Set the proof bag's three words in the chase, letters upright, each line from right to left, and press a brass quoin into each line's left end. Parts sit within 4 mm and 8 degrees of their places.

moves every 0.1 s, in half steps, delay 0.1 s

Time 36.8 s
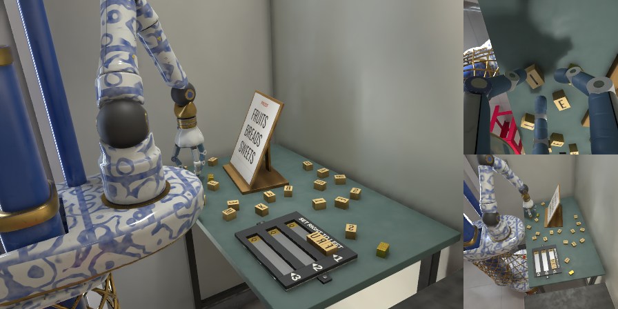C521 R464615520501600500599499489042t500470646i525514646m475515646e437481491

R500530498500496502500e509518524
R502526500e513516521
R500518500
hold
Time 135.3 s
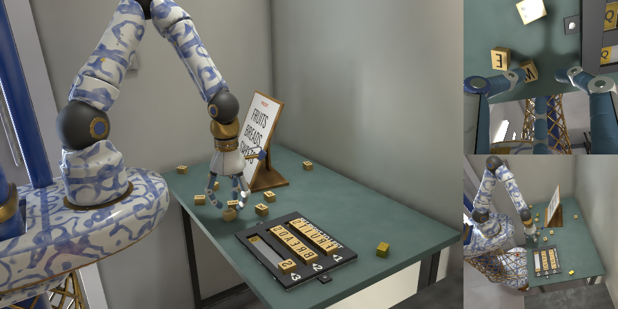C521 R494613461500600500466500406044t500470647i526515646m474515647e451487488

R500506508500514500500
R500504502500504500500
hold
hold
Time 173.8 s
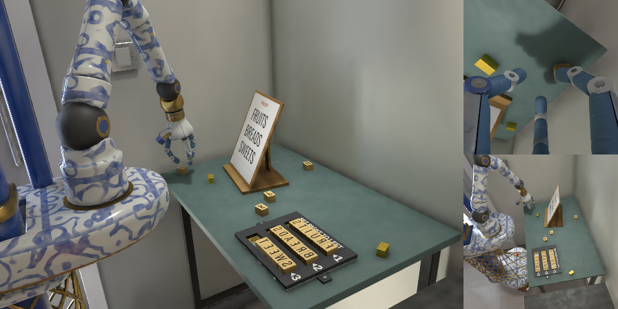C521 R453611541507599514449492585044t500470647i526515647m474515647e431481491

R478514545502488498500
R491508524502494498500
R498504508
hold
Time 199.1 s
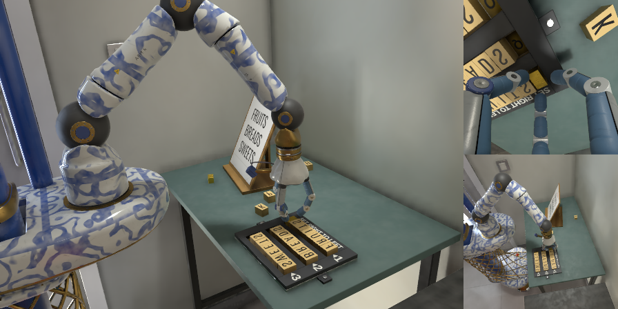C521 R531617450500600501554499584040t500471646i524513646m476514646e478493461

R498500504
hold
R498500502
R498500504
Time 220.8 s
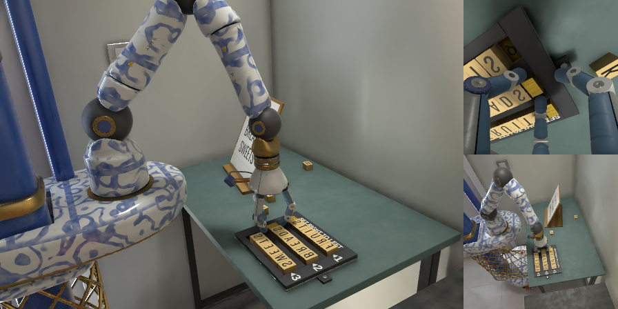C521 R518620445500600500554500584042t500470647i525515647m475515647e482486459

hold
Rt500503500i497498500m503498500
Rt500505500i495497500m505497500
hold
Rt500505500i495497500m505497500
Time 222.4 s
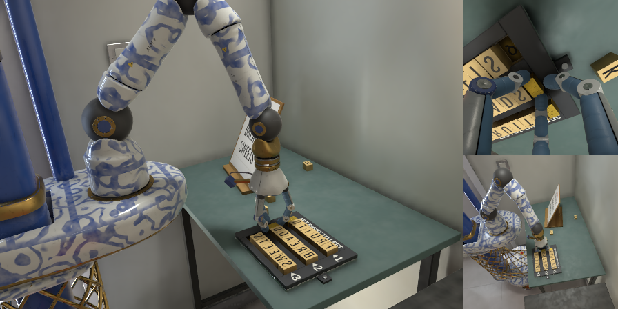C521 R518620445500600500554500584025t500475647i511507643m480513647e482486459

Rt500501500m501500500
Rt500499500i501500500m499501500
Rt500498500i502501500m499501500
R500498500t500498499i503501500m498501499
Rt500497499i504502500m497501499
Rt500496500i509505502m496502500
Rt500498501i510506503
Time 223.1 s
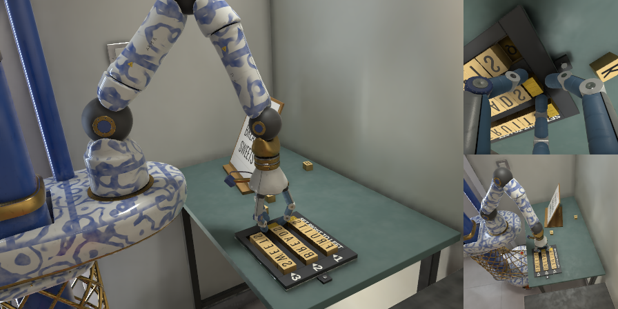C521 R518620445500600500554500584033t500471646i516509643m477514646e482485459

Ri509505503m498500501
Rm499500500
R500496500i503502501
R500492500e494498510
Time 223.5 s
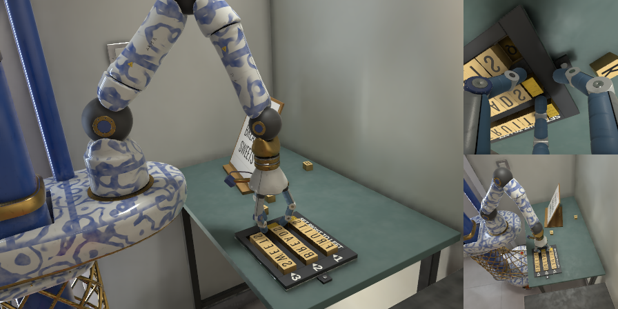C521 R518620445500600500554500584042t500470647i524514646m475515647e482485459

R498484504500502500500t500500499
R496474510500504502500
R491466524500510500500
R482462545500520500500
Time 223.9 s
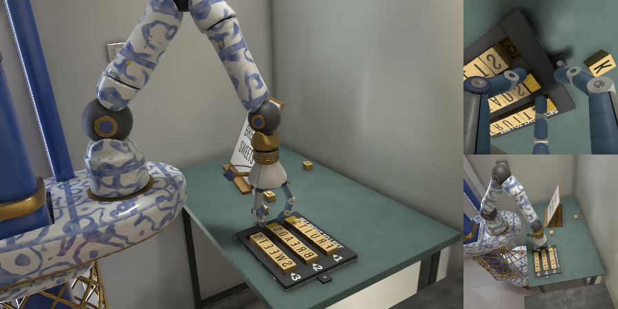C521 R517614447500600500557500582042t500470646i525514646m475515646e477482462

R473462571500532500500
R466464594500542502500
R459470608500548502500
R457474612500550500500
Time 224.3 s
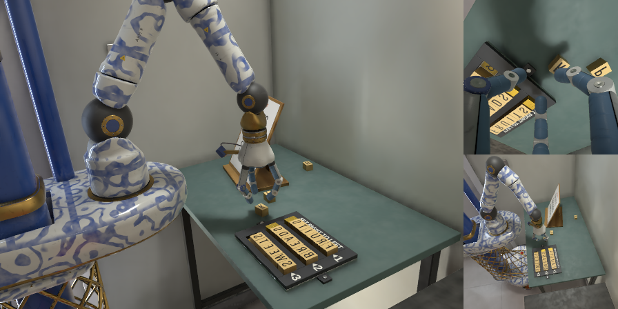C521 R510607466500600500578500563042t500470646i525514646m475515646e465477473

R457474614500550500500
R457474614502550500500
R457476614502552500500e440494543
R457476614502552502500
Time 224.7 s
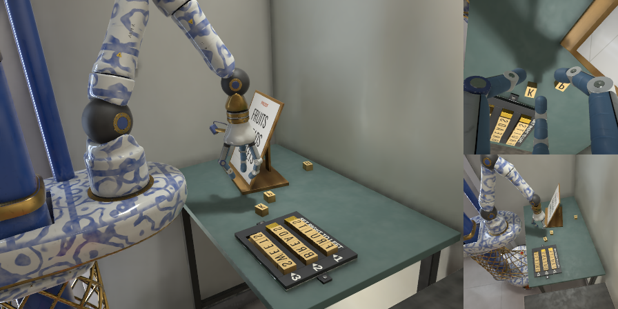C521 R501602490501600500596499529042t500470646i525514646m475515646e451475482

R457476616500552502500
R459476614500552500500
R461478614502552500500
R461478616502552500500
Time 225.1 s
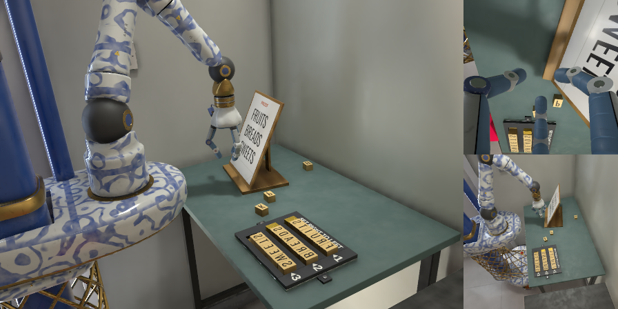C521 R492597514500600499600500492042t500470646i525514646m475515646e440476491

R463480616502554500500e452522548
R465482616502554500500
R473486615502556500500
R483490615502560500500
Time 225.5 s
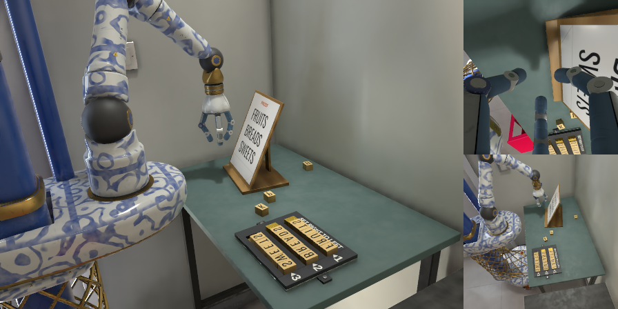C521 R484593539500600499589499453042t500470646i525514646m475515646e430482502

R497502610502560500500
R517516599502558500500
R536528582502554500500
R549536562502550500500
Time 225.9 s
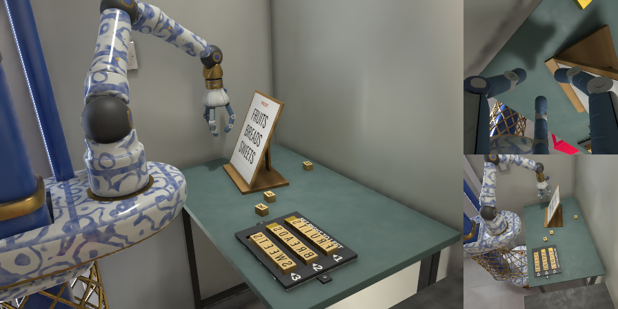C521 R487595560500600499562499421042t500470646i525514646m475515646e430495517

R556540549502548500500
R558542539502546500500
R557544533502544498500
R553548528502542498500
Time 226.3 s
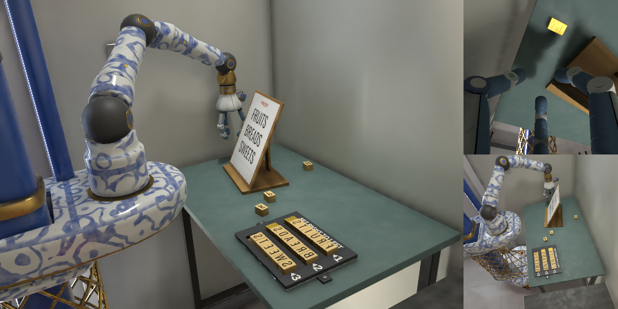C521 R498604570500600499532499405042t500470646i525514646m475515646e438509526

R547548524502538498500e535562526
R541544518502530500500e531554517
R530532509502522500500
R518520503502512498500
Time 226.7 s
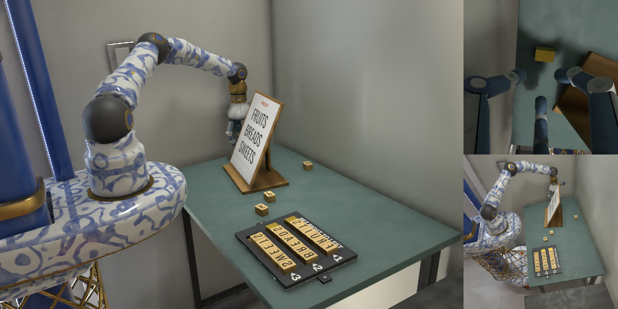C521 R505612574499600499511499401042t500470646i525514646m475515646e443519530

R508510502502506498500
hold
hold
hold
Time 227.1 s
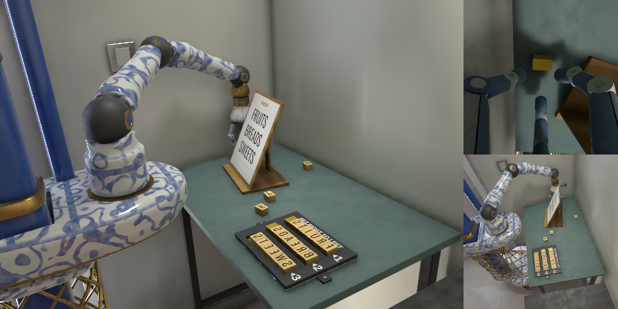C521 R506614574500600500507500400042t500470646i525514646m475515646e445522530

hold
R504508500500504500500
R506518500500510500500
R506528500500510500500
R504530500500508500500
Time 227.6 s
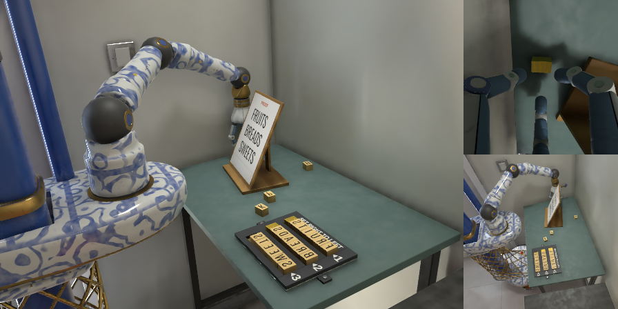C521 R507617574500600500502500400042t500470646i525514646m475515646e446524531

R502526500
R500518502
R500510500
R500504500
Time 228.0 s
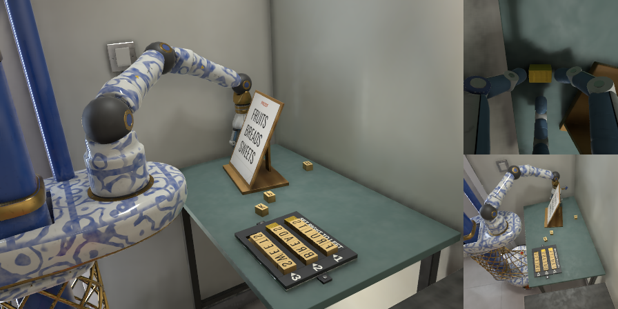C521 R508622575500600499500499400042t500470646i525514646m475515646e447526531

hold
hold
Rt500502500i498499500m502498500
Rt500507500i496498500m504497500
Rt500509500
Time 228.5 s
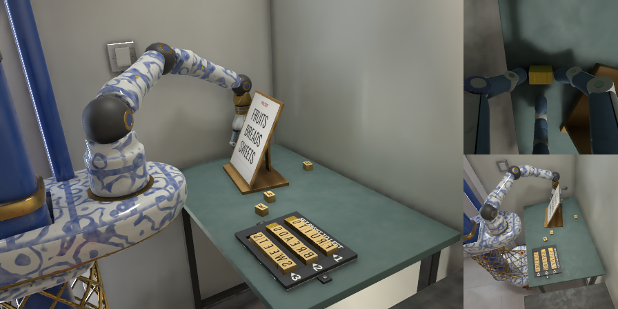C521 R508622575500600500500500400038t500473646i524513646m476514646e447527531

Rt500504500i496498500m504498500
Rt500498500i501500500m504498500
Ri500499500m504498500
Rt500505499i496497499m503498499
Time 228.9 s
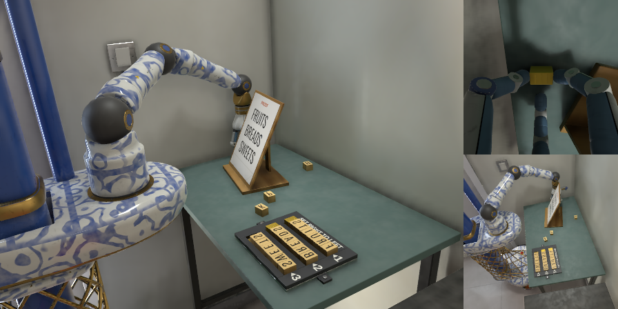C521 R508622575500600500500500400033t500475647i522514647m480511647e447527531

Rt500507499i493496498m504498498
hold
R500492500t500505498i494495497
R500482500i495494497
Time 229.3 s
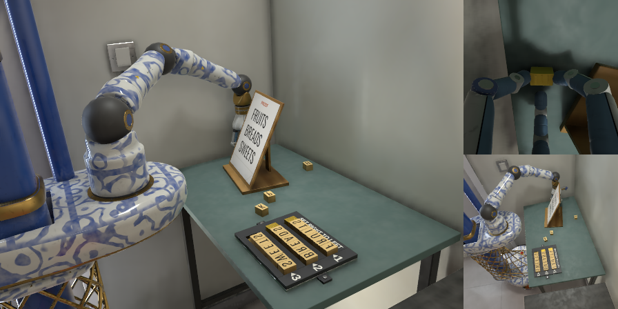C521 R508622575500600500500500400028t500477647i520514647m484509645e447527531

R498468498
R496458498
R490450498500502500500i497494498
R482448493500506500500
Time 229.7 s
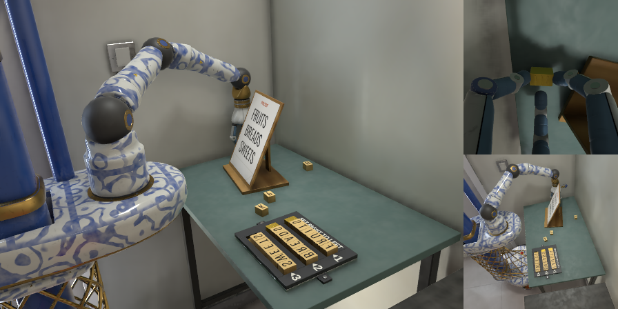C521 R507614574500600500500500400027t500477646i520514646m485509645e445521530

R465448486500510500500
R449452482500514502500e446456489
R437456473498518502500
R433458467498520502500
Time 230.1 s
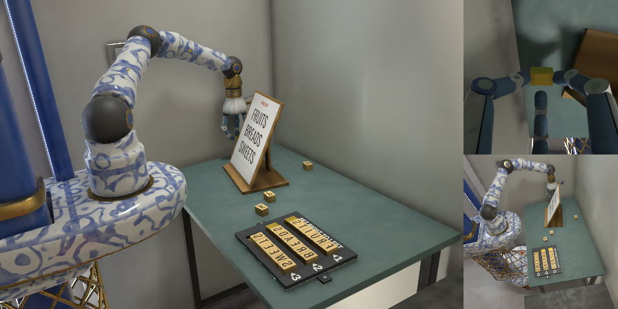C521 R497603570500600500490500401028t500477646i520514646m485509645e435511527

R436460461498520502500
R440464453498522502500
R443468435498528502500
R450472414496536502500
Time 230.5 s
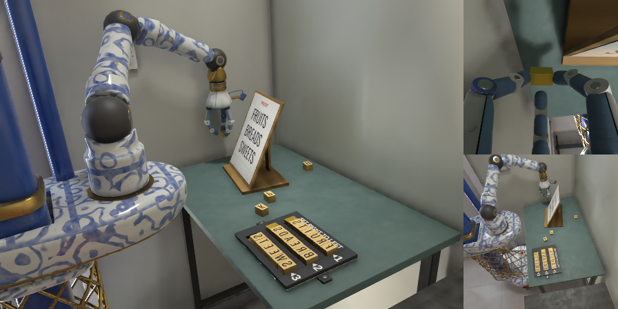C521 R484596560499600500473500404028t500477646i520514646m485509645e422499520

R469482392496540504500
R492494377496542504500e480462461
R510504372496542504500
R518512373494542504500
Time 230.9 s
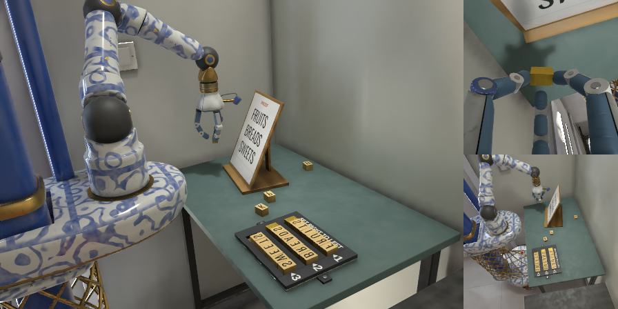C521 R480594535496600499445497416028t500477646i520514646m485509645e417490511

R528516371494540504500
R532518371494540502500
R534518373494538502500
R536520374494538502500e554504509
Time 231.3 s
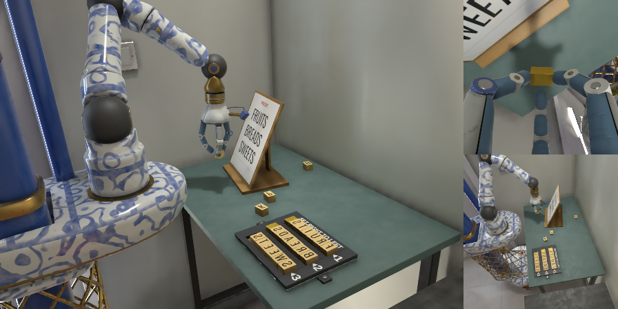C521 R486598509493600498424494436028t500477646i520514646m485509645e425487508

R538520374492538502500
R538522374492538502500t500505498i497493498
R538522374494538502500
R538520374494538502500
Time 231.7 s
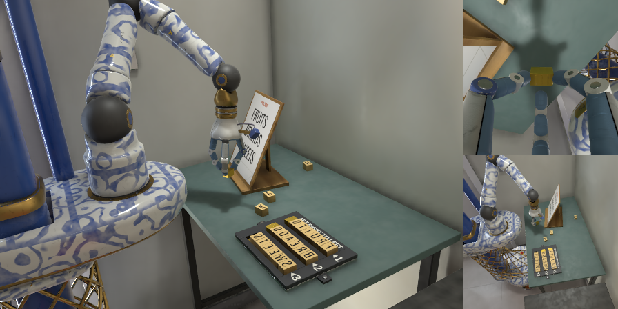C521 R494602482491600497409490460028t500477646i521513646m485509645e441488509

R538520374492538500500
R538522374492538500500
R538524376492536500500
R534526381492534502500
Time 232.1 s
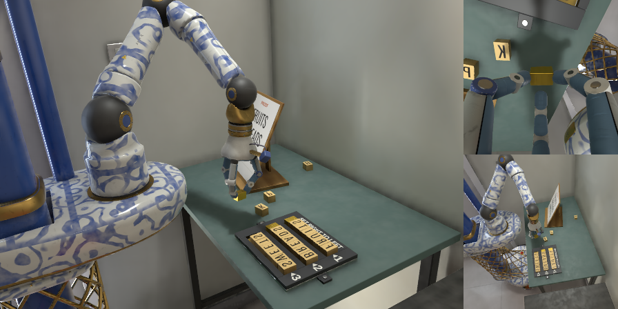C521 R501607456489599496402488487028t500477646i521513646m485509645e464494504

R529526401494530500500
R522526425494522500500e569538475
R512518455496514500500e543530486
R507512478
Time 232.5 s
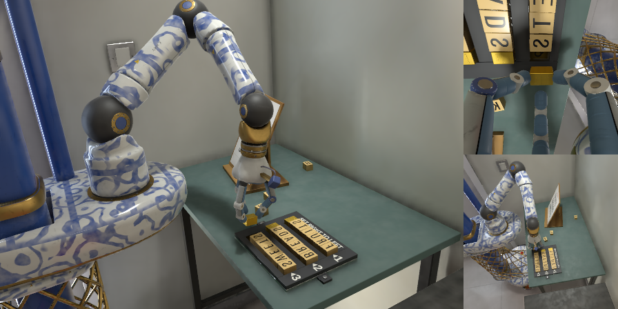C521 R506612440487599495401487504028t500477646i521513646m485509645e480501498

R502504492498502498500
hold
hold
hold
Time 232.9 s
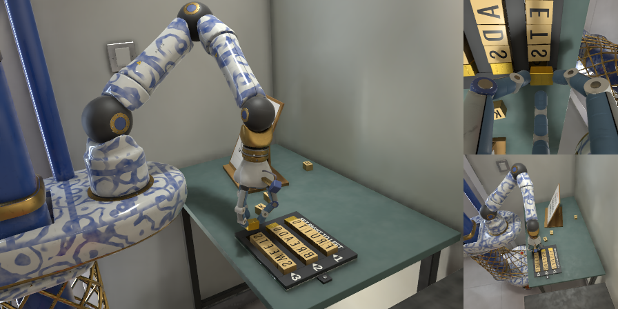C521 R506613439488599494401488505028t500477646i521513646m485509645e480502498

R502514500498500500500
R502528500496500502500
R502528496
R502520496
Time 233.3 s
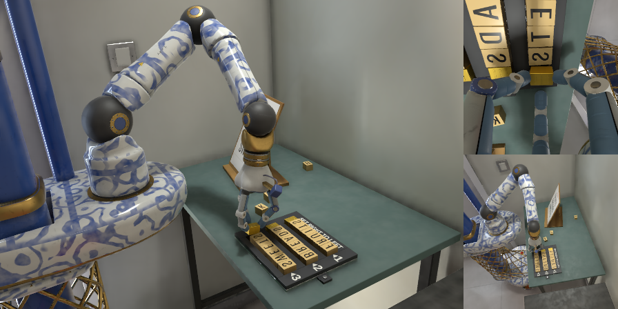C521 R507617438487599492401487505028t500477646i521513646m485509645e483505499

R504512498502500498500
R504506500502500494500
R498504500505500488500
R492504500509500484500
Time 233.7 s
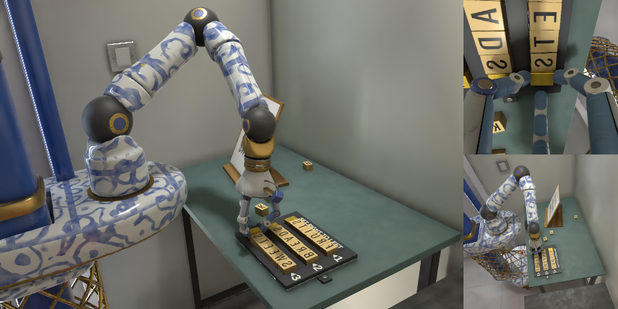C521 R507619438491599494401491505028t500477646i522513646m485509645e484504497

R492502500509500484500i495495499
R494502500507500488500
R496504502
R498504500
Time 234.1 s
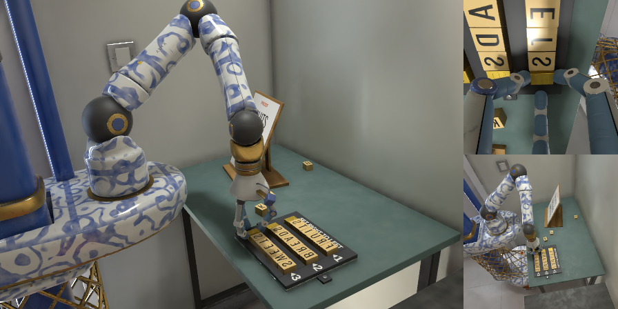C521 R506620438499600499400499505028t500478646i522514647m485509645e483500491

hold
hold
Rt500503499i496496498
Rt500501500i499499499
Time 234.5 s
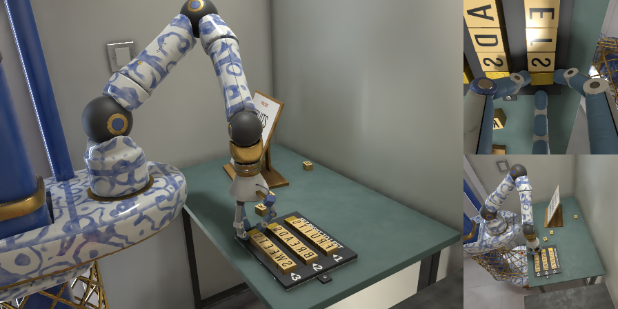C521 R506620438499600499400499505028t500478646i522513647m485509645e484500491

Rt500499500i501500500m499500500
Rt500499500i501501500m499501500
Rt500498500i502501500m498501500
Rt500498500i502501500m497502500
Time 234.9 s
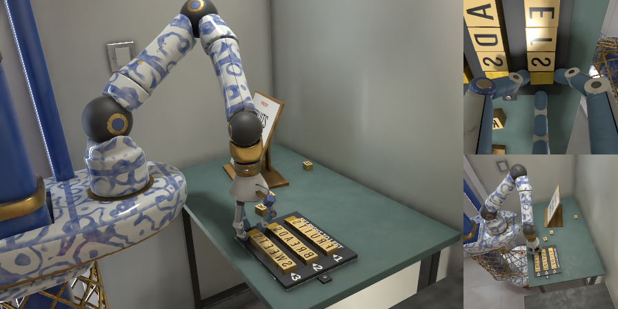C521 R506620438499600499400499505031t500476646i523514647m484510645e484500491

Rt500497500i502501500m497502500
Rt500498500m496502501
Rm496502501
Ri500499499m496502501
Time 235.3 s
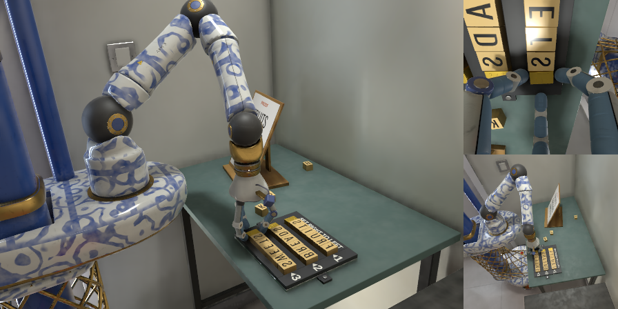C521 R506620438499600499400499505037t500473647i525515647m480512645e484500491

Rt500499500i499499499m497502501
R500492500m497501501
R500484500m498501501
R500482500
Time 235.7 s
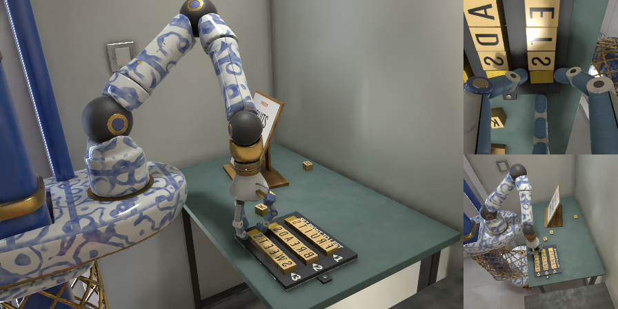C521 R506619438499600499400499505040t500472647i524514646m476514646e482499492

R500484500
R500488500
hold
hold
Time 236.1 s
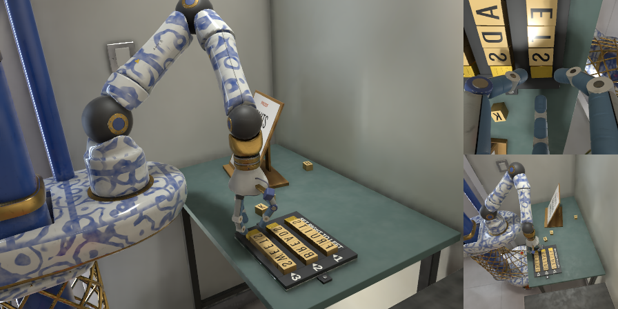C521 R506616438499600499400499505040t500472647i524514646m476514647e481497492

hold
R502500498t500505500i496497500m504498500
R502500496
R502502496502500498500t500505500i496498500m504497500
Rt500505500i496498500m504497500
R500500496t500505500i496498500m504497500
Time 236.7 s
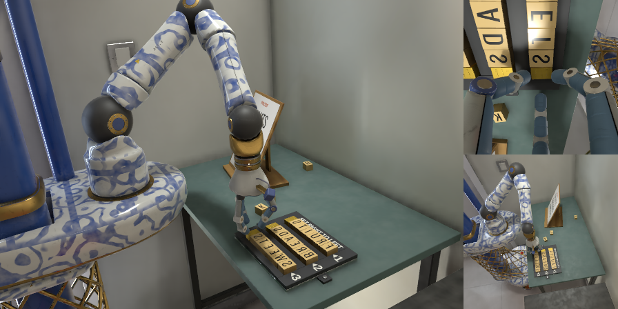C521 R506617438500600500400500505030t500477647i521512646m480511647e482497491

R500500496t500505500i496498500m505498500
R502500496t500505500i496497500m505498500
R502500496t500505500i496497500m505498500
R500500496t500505500i496497500m505497500
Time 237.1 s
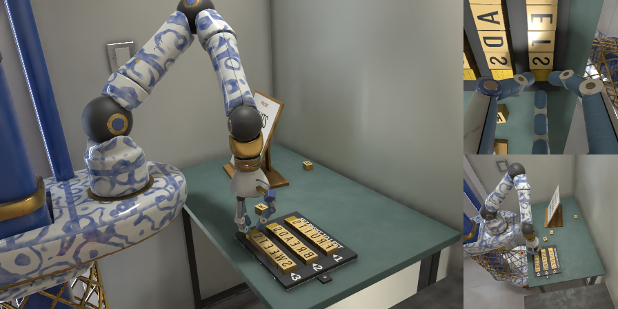C521 R507617437500600500400500505019t500484647i516509647m485509647e482497490

R500500496t500505500i495498500m505497500
R502500496t500505500i495498500m505497500
R502500496t500505500i495498500m505497500
R502500496t500505500i495497500m505497500
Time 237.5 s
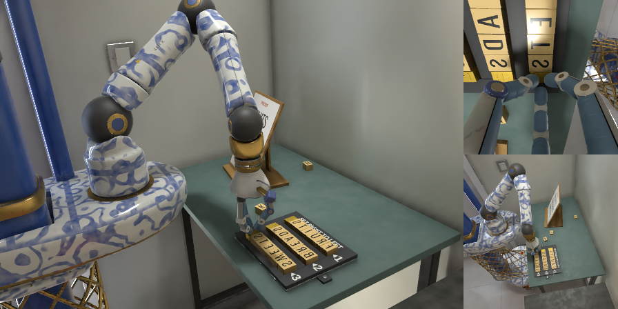C521 R507617436500600500400500505007t500490647i511507647m491506647e483498490

R500500496502500500500t500505500i495497500m505497500
R500502498t500504500i495497500
Rt500503498i497498498m504497497
R500504500t500506497i494496496m508495495
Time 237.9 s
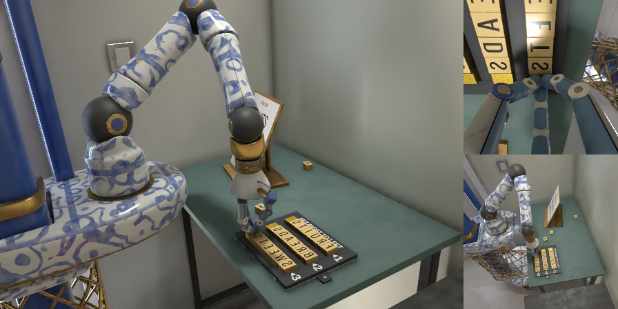C521 R507617436500600501400500505000t500493648i508505648m493504648e484498489

R500506500i494496496m508495496
R500508500
R500514500t500516492i482489488m519488487
R500518500t500525483i470483475m531482473
